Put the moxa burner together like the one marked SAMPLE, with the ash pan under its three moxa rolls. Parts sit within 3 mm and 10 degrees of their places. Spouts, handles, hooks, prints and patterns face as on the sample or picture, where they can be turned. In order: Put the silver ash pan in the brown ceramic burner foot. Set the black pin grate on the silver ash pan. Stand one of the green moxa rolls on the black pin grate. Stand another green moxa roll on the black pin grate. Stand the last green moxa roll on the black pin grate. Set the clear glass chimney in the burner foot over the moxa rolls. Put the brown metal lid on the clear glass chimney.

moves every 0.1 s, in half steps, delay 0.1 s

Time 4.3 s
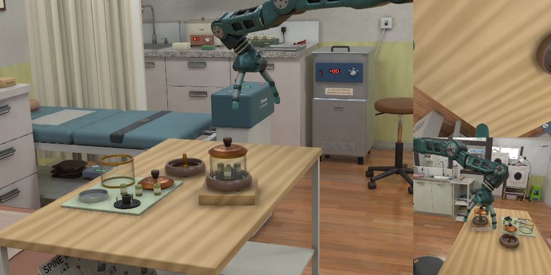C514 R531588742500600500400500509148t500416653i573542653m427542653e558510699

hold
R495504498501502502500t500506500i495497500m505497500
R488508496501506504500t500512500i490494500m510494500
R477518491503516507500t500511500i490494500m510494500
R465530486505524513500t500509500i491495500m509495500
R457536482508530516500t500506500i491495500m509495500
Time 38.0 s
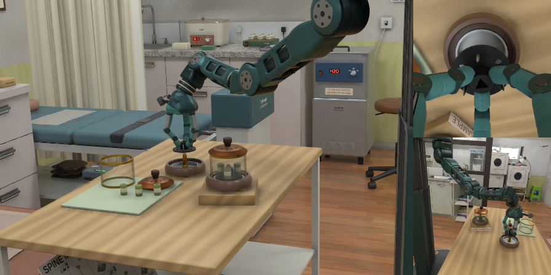C514 R479616730501600499595500531019t500482651i515509652m485509652e533562682

R500498500
hold
hold
R499502498501494502500
R499504498503490501500i484490491m516490490
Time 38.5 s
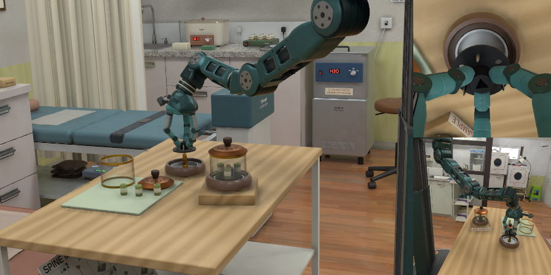C514 R479616730500600499595500532019t500482651i515509652m485509652e533562682

R500510500502490499500
R500514500500492500500
R500518500500496500500
R500522500
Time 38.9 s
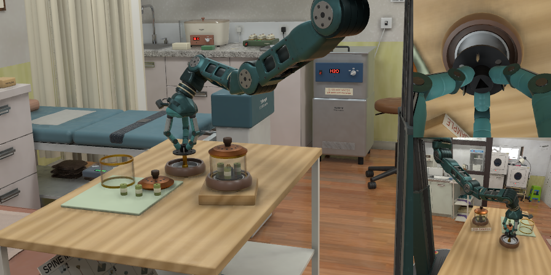C514 R479620730501600500593500537019t500482651i515509652m485509652e533561682

R500524500
R500524500
R500522500
R500522500
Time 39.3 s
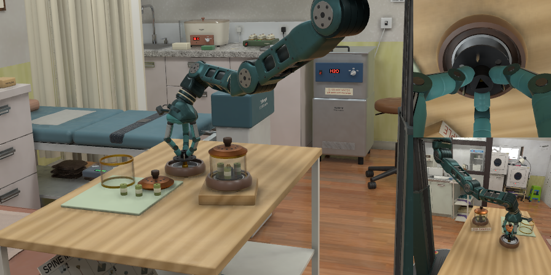C514 R479624730501600500593499537019t500482651i515509652m485509652e532560683

R500520500
R500518500
R500510500
hold
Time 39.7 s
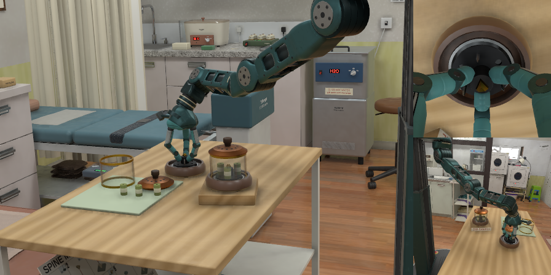C514 R479628730501600500593499537019t500482651i515509652m485509652e532559683

hold
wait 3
R500502500
hold
hold
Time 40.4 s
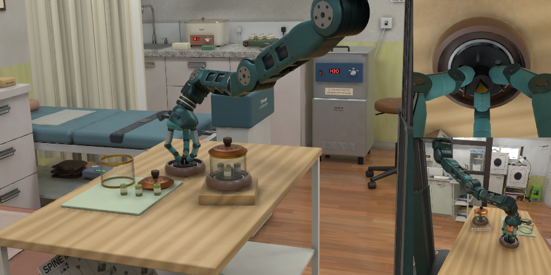C514 R479628730501600500593500537019t500482651i515509652m485509652e532559683

Rt500509496i488492494m512492494
Rt500503499i496497498m504497498
Rt500499500i501500500m499500500
Rt500499500
Rt500498500i501501500m499501500
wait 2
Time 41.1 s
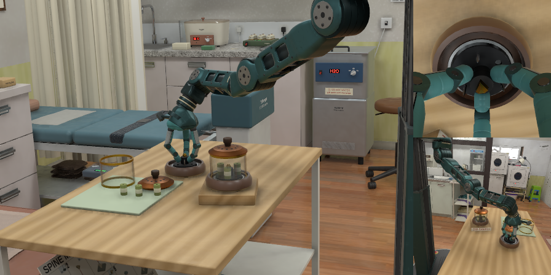C514 R479628730501600500593499537024t500479652i517510652m483510652e532559683

Ri501500500
R499498498t500501500
R500488500
R499472498
R498448496500502500500i499500500
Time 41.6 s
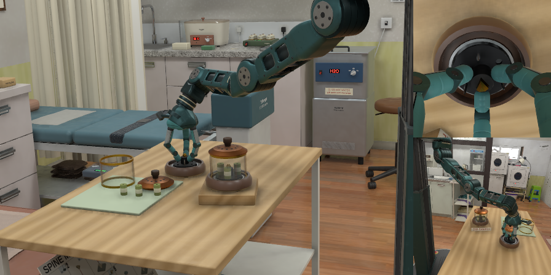C514 R479625730501600500593500537024t500480652i518510652m483510652e532560683

R494432488500506500500
R477432469500510500500t500499500i501501500m499501500
R460446449500514500500
R443468426500520500500t500498500m498501500
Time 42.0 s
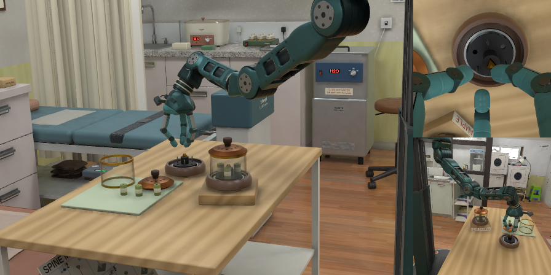C514 R474612724500600500595500531025t500479652i518511652m482510652e531565678

R433488415500524500500
R428502409500528500500
R428510409500528500500
R428516409500528500500
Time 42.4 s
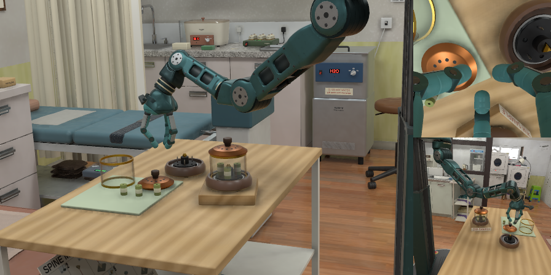C514 R458612704500600500599500511028t500478652i519511652m481511652e525571666

R428520409501528502500
R429524411501526502500
R432526412500524500500
R438528420500520500500
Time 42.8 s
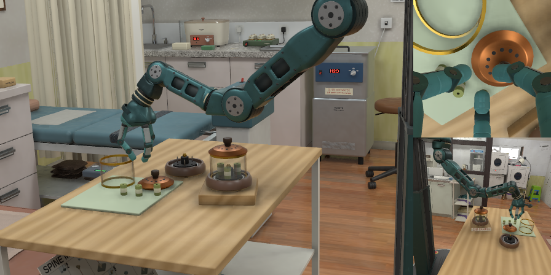C514 R446616688500600500600500494028t500478652i519511652m481511652e519573654

R446528431501516502500
R463524454
R476516472
R489508488498502501500
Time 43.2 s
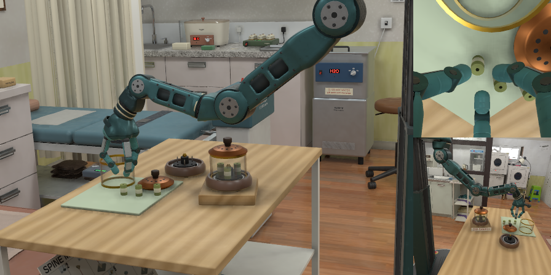C514 R437621677500600501599500487028t500478652i519511652m481511652e515572648

hold
R500500500500500500500
hold
R502502499
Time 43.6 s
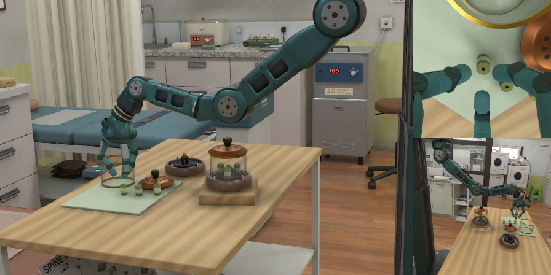C514 R437622677500600501599500487028t500478652i519511652m481511652e514572648

R503506501
R503514501
R503528501
R503538501
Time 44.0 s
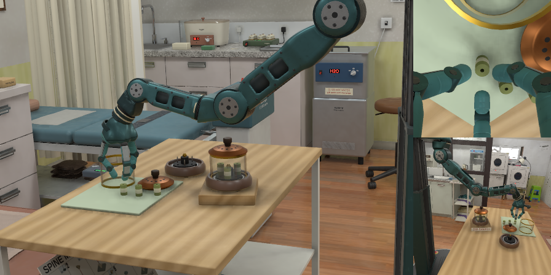C514 R437625677500600501599500487028t500478652i519511652m481511652e515572648

R502534499
R500522500t500501500i498499500m502499500
R500512500t500504500i496498500m504498500
R500508500
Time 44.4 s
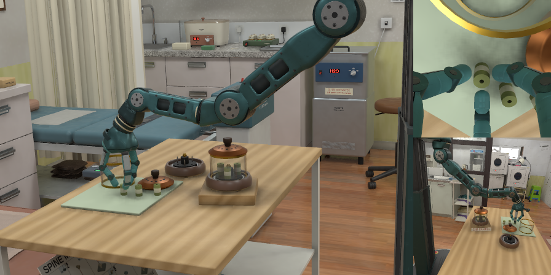C514 R437630677500600501599500487023t500480652i517510652m483510652e515573648

Rt500504501i496498500m504498500
Rt500504501i496498500m504498500
Rt500504500i496498500m504498500
R500500500t500501500i498499500m501500500
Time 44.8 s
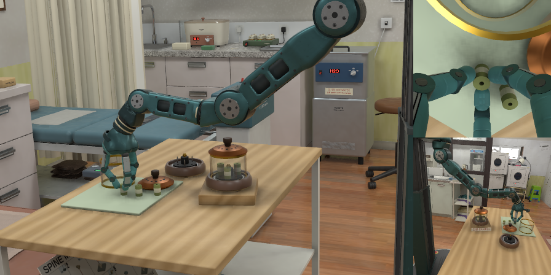C514 R437630677500600501599500487016t500483653i514508653m486508653e515573648

Rt500503498i496498497m504497497
Rt500507497i492495495m509495495
Rt500509496i489494494m511493494
Rt500509496
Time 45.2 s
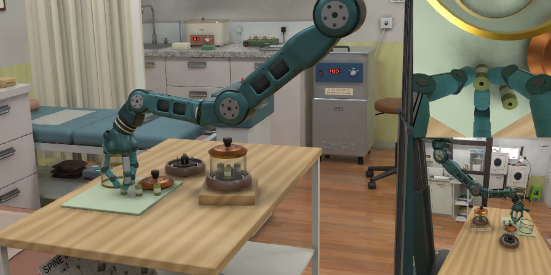C514 R437630677500600501599500487014t500484652i513507652m487508652e515573648

hold
hold
R500488500
R501474502
R502452504
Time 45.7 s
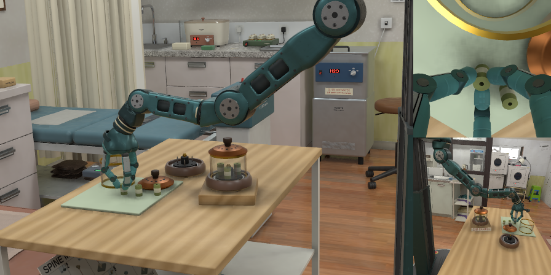C514 R437629677500600501599500487014t500484652i513507652m487508652e515573648

R506434508500504500500
R520422521500508500500
R536426540498512501500
R554446560498516501500
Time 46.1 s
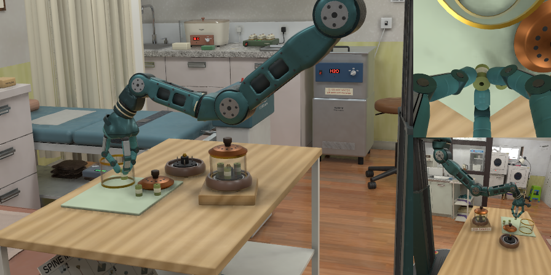C514 R440615680499600501599501483014t500484652i513507652m487508652e517573650

R565466572500520500500
R573482579500520500500
R574492581500520500500
R575502583500520500500
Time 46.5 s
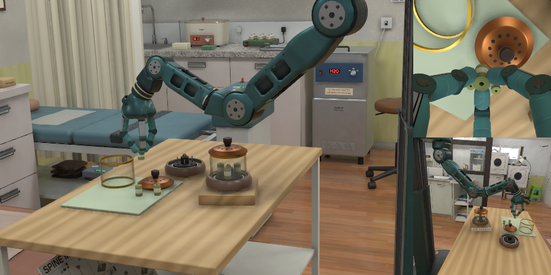C514 R455609697498600500595502468014t500484652i513507652m487508652e524576657

R572506582500520500500
R574512581500520500500
R570516579501518502500
R564518571503514501500
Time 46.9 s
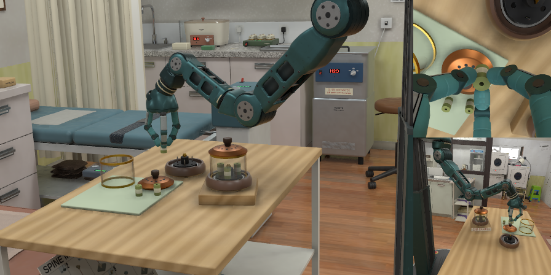C514 R470611713497600500589503455014t500484652i513507652m487508652e532578663

R554520560502510499500
R537518541
R522514525500502500500
R508508511
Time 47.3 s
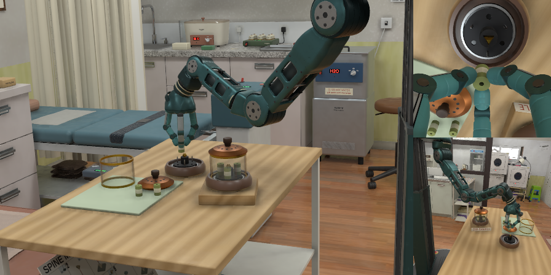C514 R478614723497600501587503451014t500484652i513507652m487508652e536579667

hold
R500500500
hold
hold
R500508500
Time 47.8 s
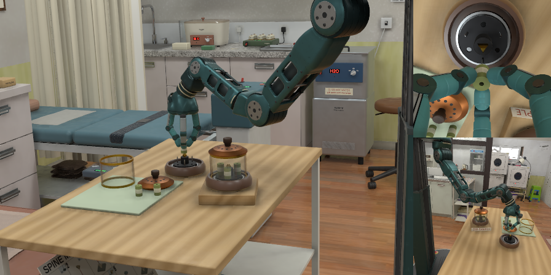C514 R479615724497600501587503451014t500484652i513507652m487508652e537579667

R501518497
R501526497
R500526500
R500526500
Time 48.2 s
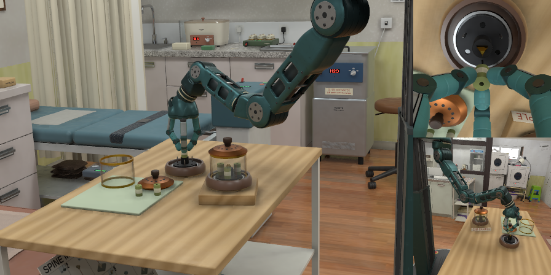C514 R479620723498600501587503451014t500484652i513507652m487508652e537580666

R500524500
R502524499
R502524499
R500526500
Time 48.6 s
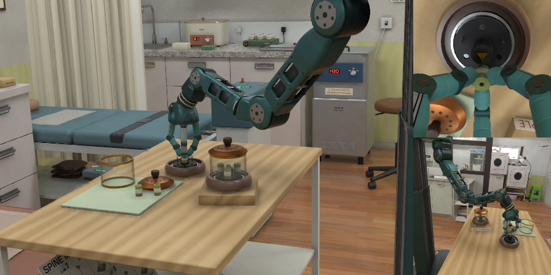C514 R479624723497600502587503451014t500485652i513507652m487508652e538581665

R500526500
R500520500
hold
hold
